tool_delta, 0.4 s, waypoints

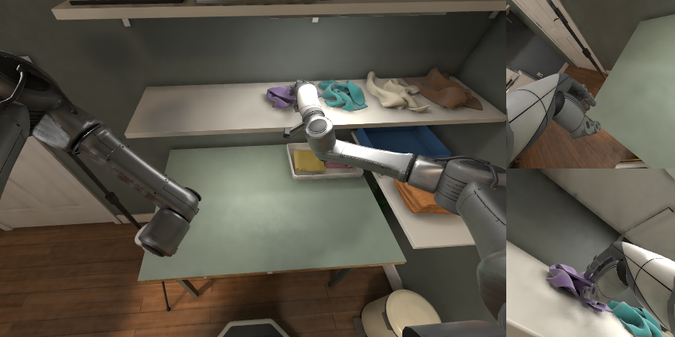R 146 429 693, -9 56 82, -6 -83 56, 16, tips 16 33 134, 25 65 135, 6 66 135, -11 66 131. L -255 640 241, 8 100 -4, 89 -9 -45, 33, tips 15 -26 134, 25 -75 136, 7 -75 135, -11 -75 131. Base. Camera 1623, 0 76 65, 100 0 0

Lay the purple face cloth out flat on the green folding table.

R500500500500500500489t501505500i500493500m500492500r500493500 L500500500500500500501t500500500m500500500 B500500500
